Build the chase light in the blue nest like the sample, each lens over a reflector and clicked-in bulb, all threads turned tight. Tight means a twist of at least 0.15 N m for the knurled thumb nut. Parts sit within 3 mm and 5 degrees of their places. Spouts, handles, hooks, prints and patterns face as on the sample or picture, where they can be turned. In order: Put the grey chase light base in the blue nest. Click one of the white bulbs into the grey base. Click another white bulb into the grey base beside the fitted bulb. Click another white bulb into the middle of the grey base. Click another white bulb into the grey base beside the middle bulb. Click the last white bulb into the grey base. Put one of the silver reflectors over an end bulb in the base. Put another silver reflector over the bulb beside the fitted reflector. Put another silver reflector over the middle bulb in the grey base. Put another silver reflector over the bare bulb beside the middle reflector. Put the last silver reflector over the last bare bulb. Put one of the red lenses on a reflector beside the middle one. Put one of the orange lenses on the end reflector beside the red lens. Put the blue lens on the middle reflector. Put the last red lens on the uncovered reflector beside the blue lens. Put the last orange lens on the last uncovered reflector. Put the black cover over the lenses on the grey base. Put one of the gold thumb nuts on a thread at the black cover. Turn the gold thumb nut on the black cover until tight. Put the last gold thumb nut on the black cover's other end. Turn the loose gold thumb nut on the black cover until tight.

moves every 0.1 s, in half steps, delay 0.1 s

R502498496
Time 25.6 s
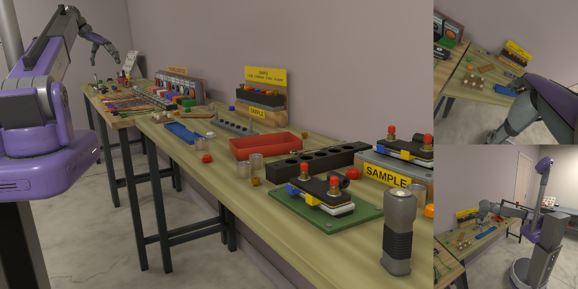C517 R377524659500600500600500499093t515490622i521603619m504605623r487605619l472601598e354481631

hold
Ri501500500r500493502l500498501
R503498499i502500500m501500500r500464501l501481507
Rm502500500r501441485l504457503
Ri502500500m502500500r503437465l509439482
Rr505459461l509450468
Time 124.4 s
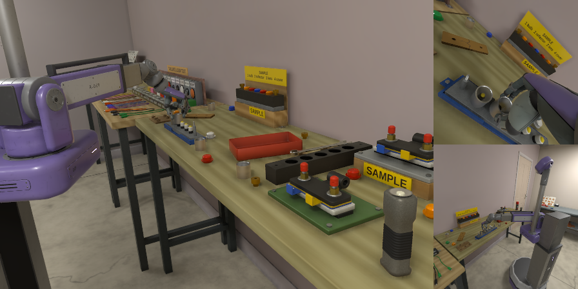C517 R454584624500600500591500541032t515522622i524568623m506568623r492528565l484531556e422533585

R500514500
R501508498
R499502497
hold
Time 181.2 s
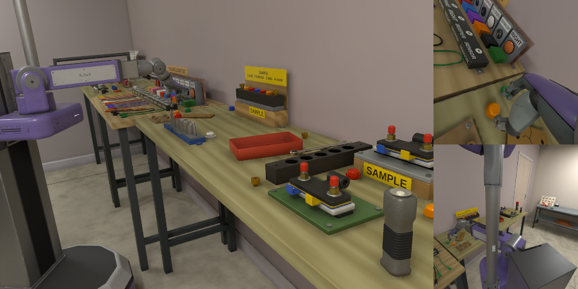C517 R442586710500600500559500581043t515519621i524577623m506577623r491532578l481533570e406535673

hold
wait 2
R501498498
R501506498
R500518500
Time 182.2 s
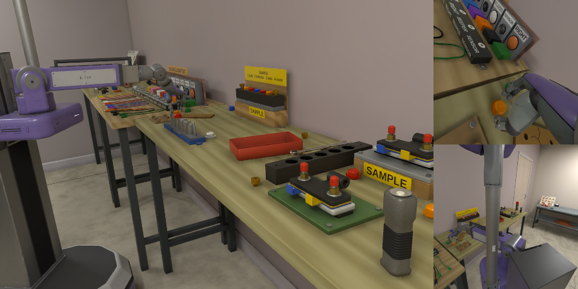C517 R442593710500600500559500581040t515520622i524575623m506575623r491532578l481533570e406541673

R499506498t500511500i500490500m500489500
Rt500503499i500495500m500499499
Rt501507498i500496499m500497499r500499498l501499499
Rt501514495i499494498m500494497r500499496l501499497
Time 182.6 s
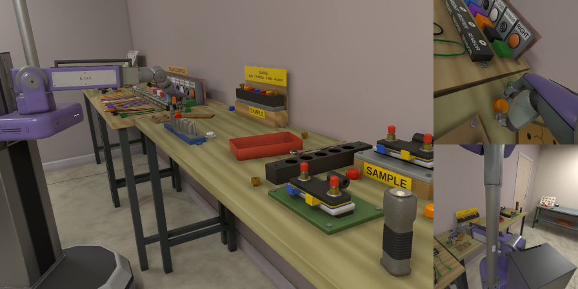C517 R442594710500600500559500581027t515526622i524568623m506568622r491532578l481533570e406542673

R498498499t502519494i499491498m500490497l502499496
Rt501514496i499493499m500494498r500499496l502500496
R499496498i499492499m500494498r500499496l502500496
R500480492m499493498r500499496l501500496
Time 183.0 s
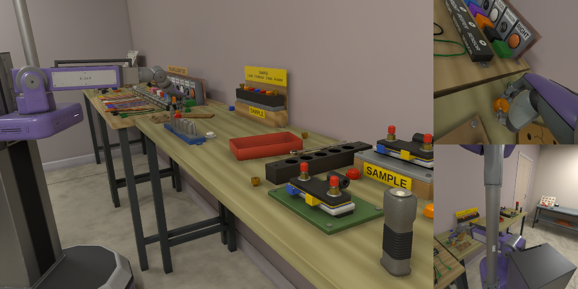C517 R442594710500600500559500581024t515529621i524567623m506567622r491530574l483532565e406542673

R501460482t502514496r500499496l501499496
R503452453t502516495i498490498m499491498r500499496l501499496
R505452423t502517495r500499496l501500496
R507458402t502518494i498489497m500491497r500499496l500500497
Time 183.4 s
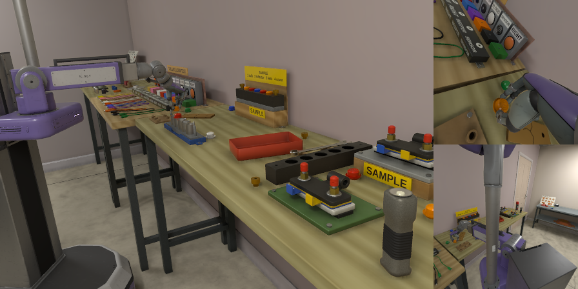C517 R442586701500600500559500581023t515529621i523567623m505566623r491529570l484531560e406535665

R509464394t502520493i499488497m500490496r500499496l500500498
R509468393t502521493i499487497r500500496l500500498
R510466391r500500496
R509466394i498488497
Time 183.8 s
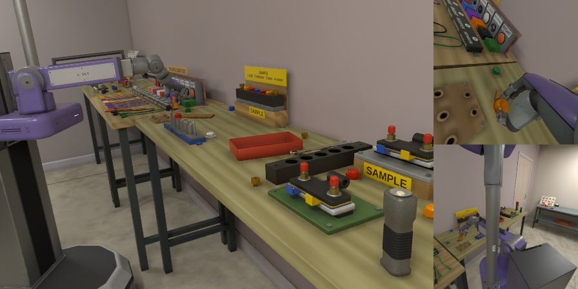C517 R444579679500600501559499581022t515529621i524566623m506565623r492529566l483531557e407529647

R509466393
R509466393
R510468391
R509470393
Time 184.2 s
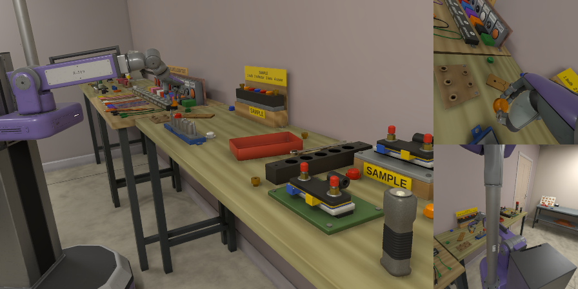C517 R447572657500600501559499581022t515529622i524566623m506565622r492528565l483531556e408524629

R509476394
R509498403
R507522417
R504536447
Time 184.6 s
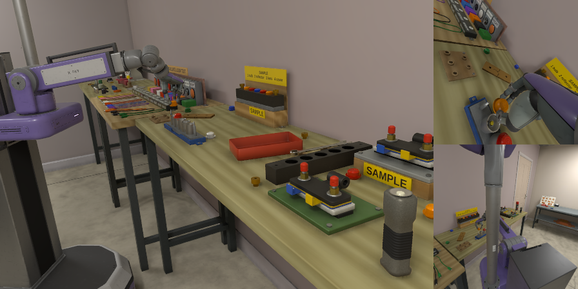C517 R448571637500600501559499581022t515529622i524566623m506565622r492528565l483531556e410524614

R502534478
R499522496
hold
hold
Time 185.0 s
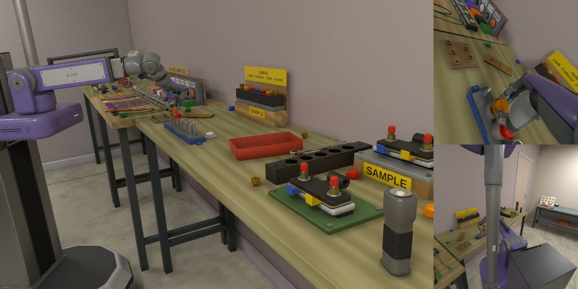C517 R449576634500600500559500581022t515529622i524566623m506565622r492528565l483531556e410528612

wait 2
R499500498
R498506499
R500510500
R500510500
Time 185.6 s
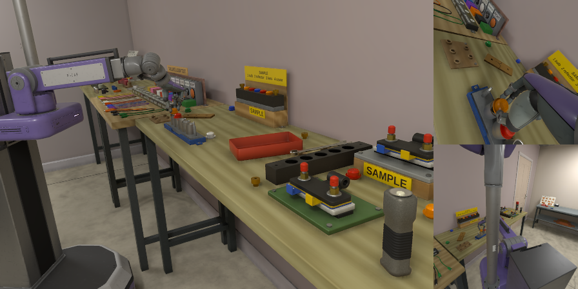C517 R449577634500600500559500581022t515529622i524566623m506565622r492528565l483531556e411529612

R499508498
R499508498
R498508499t501521493m500490496r500500498
R498506499
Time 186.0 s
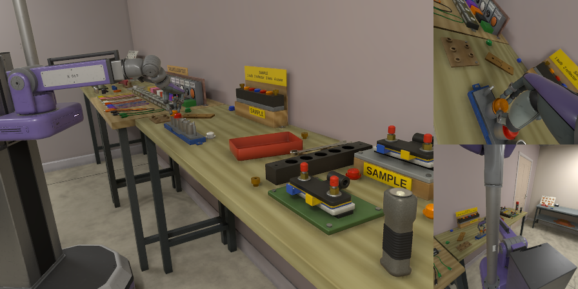C517 R449580634500600500559500581022t515529622i524566623m506565622r492528565l483531556e411530612

R498504499
hold
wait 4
R499500498t501511497i499494499m500495498r500500499
R499498498t500501500i500501500m500501500r500500501
